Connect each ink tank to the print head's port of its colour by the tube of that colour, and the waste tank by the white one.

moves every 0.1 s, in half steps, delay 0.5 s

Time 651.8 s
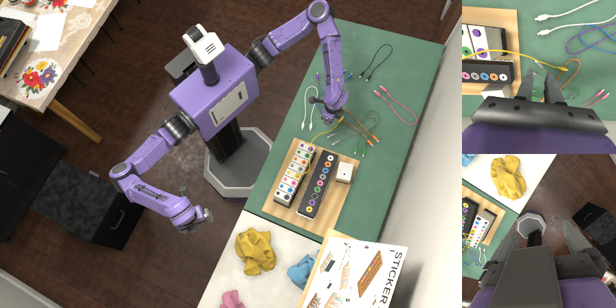C567 R415820314500600500407500464094e351799354 L546877434498600501547500588025e538795513

L531542528501422477500
L530544530504424478500
L529544528505424479500e494468435
L526546528508424479500e496472422
L524548526511422479500e498480412
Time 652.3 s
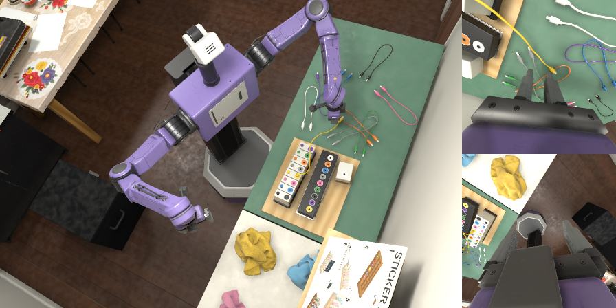C567 R415820314500600500407500464094e351799354 L553885439512599500499500600025e537793513

L524552529512424481500e501490407
L524556529513428482500e502502408
L523554528509446486500
L520546522506464492500
L514534515
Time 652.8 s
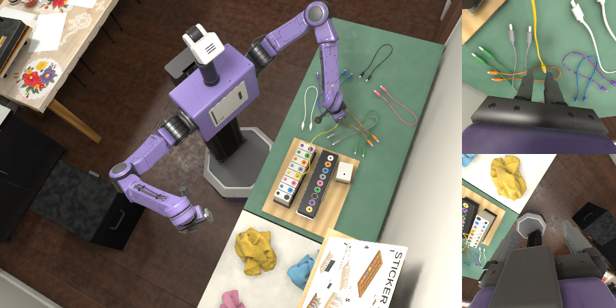C567 R415820314500600500407500464094e351799354 L558893444522597513452499587025e536787501

L509522510501492499500
hold
L503506503
hold
hold
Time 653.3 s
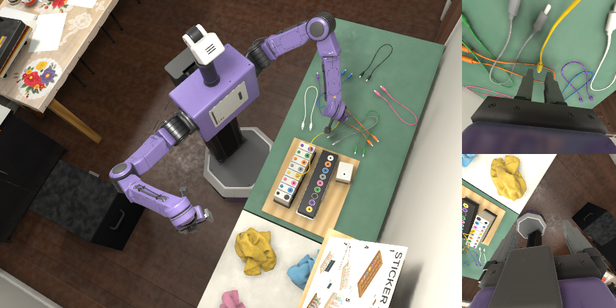C567 R416820313500600500407500464094e351799354 L562902449523594527425500566025e537788489

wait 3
L499516501499500501500
L499532501
L497544503497498503500e516526491
L497544503
L499536501
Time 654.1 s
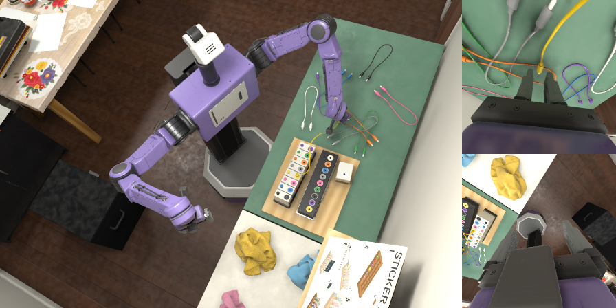C567 R415820314500600500407500464094e351799354 L563904450523593527424500565025e537789488

L499526501497500500500
hold
hold
L500502500
hold
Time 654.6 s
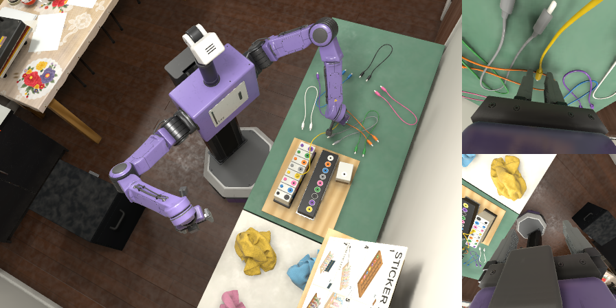C567 R416820313500600500407500464094e351799354 L562910450522594526424499565025e539793486

hold
L500500500500500500475
hold
hold
hold
hold
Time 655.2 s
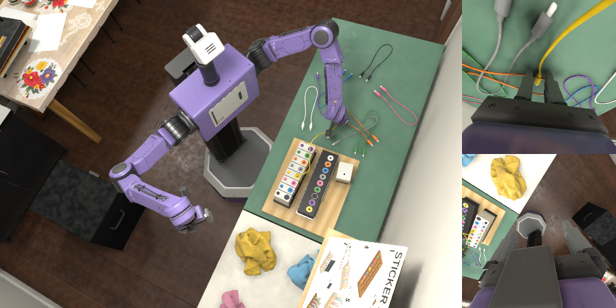C567 R415820314500600500407500464094e351799354 L562912450522594525424500565025e540793485

hold
L500470500
L497438494499500501500e485468531
L490400477494500505500e474452548
L474378454488500511500e471450557
L455374422478500520500e476462557
L439380393468500530500e485480552
L427396371460500537500e498498540
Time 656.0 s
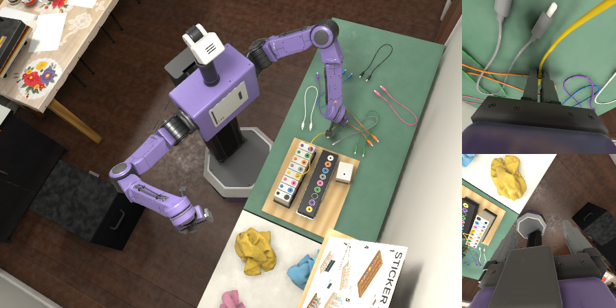C567 R416820313500600500407500464094e351799354 L562911450522594525424500565011e539792487

L421408358454500542500e507512526
L417414351452500542500e514520509
L414418348450500543500e516524496
L414416345452500542500e518524484
L414416345452500542500e517524474
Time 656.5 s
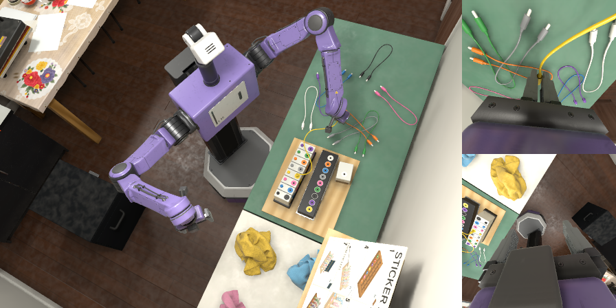C567 R415820314500600500407500464094e351799354 L556890439513598514424500565011e535785497

L414414345453500541500e516524464
L416416347453500538500e515524454
L416414347457500536500e512524445
L417414348459500535500e508524435
L417414348460498534500e503524427
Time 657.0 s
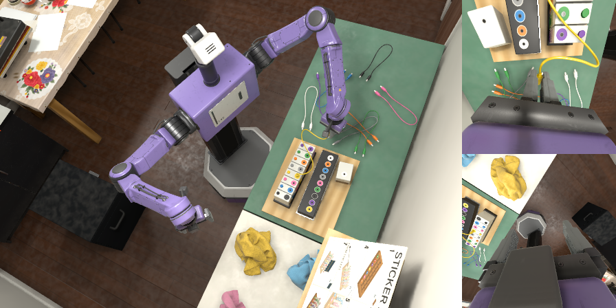C567 R415820314500600500407500464094e351799354 L541874411487598485424500565011e537788496

L417414348462498532500e498524421
L418414349465498530500e492522415
L418414352468500527500e485522407
L418414352469500526500e479522400
L418414352472500523500e469524395
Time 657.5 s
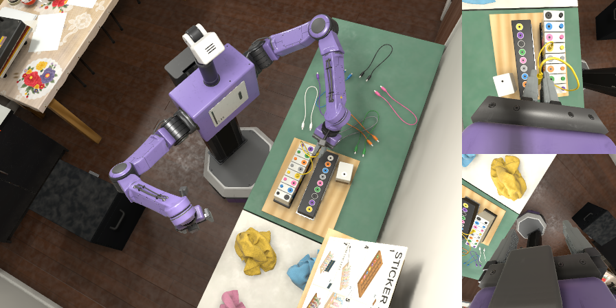C567 R415820314500600500407500464094e351799354 L524857381464583458424500565011e539792485

L420416351475498523500
L423420351478498520500
L432438353479498519500
L449464365481498515500
L489516415482498513500
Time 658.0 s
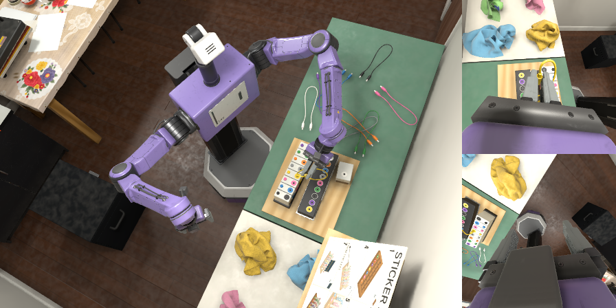C567 R415820314500600500407500464094e351799354 L511843356452568445424500566011e536796468

L532566473484498512500
L568604530487498512500e565576541
L587622564490500509500e579580566
L591626582491500508500e579582580
L588626587e569580581
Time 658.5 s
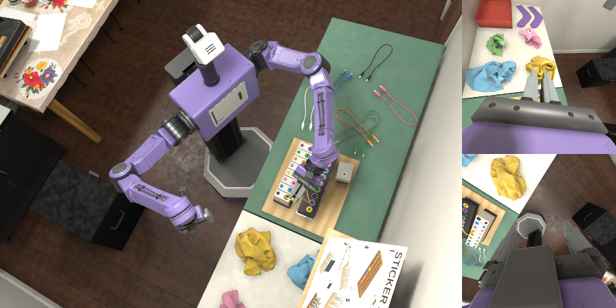C567 R415820313500600500407500464094e351799354 L499830330445554437424500566011e526802447

L584624588496500504500e559580579
L584624588e548578578
L584628586497502503500e535574568
L577628578497502503500e525576556
L556628557
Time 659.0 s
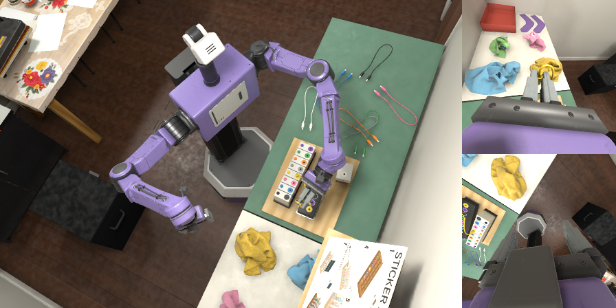C567 R416820314500600500407500464094e351799354 L511849336442545432424500565011e538816458

L531620531
L509598510
L499572499
L496546496
L496528496
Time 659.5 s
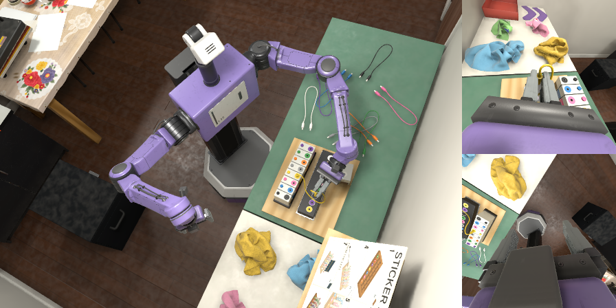C567 R416820314500600500407500464094e351799354 L527874352441542431424500565011e545830470

L497516497
hold
hold
hold
hold
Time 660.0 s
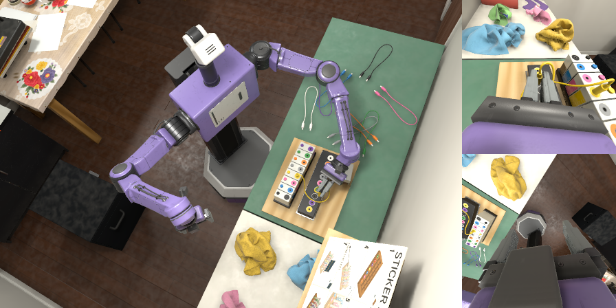C567 R415820313500600500407500464094e351799354 L528888353441542432425500566011e544838468

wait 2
L478500476
L458500454
L442504437
L439510434
L453516449
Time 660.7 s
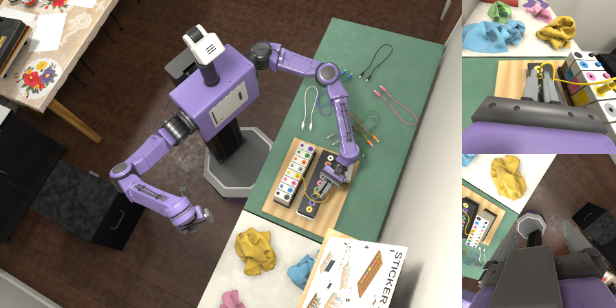C567 R415820314500600500407500464094e351799354 L528889353441542431424500565011e544838468

L467522468501498501500
L485522484
L492522494
L499518499
L499516499
